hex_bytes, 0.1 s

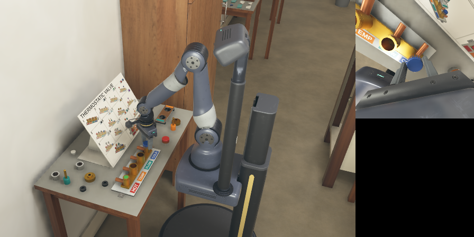R -118 1151 1358, 0 100 0, -58 0 81, 44. Base. Camera 1218, 2 59 81, 100 -3 0

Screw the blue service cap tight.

7F58027F680080152E988800800800
